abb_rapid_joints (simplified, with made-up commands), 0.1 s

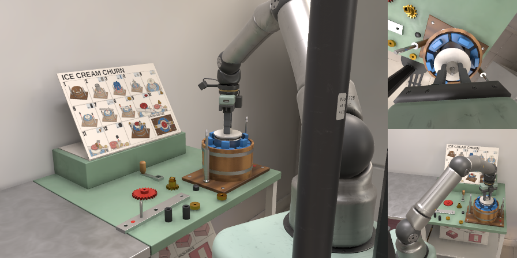R joints 25 45 18 80 -15 58 -56, 632 -146 167, 0 0 -100, 78 -62 0, 28. Torso joints 574. Base. Camera -409 505 512, 86 -43 -27, -45 -89 -1
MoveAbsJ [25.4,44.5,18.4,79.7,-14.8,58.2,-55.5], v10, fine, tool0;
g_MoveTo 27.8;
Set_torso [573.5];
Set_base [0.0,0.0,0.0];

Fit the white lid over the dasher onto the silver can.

MoveAbsJ [25.3,45.0,18.2,80.1,-15.0,57.3,-55.4], v50, fine, tool0;
g_MoveTo 15.9;
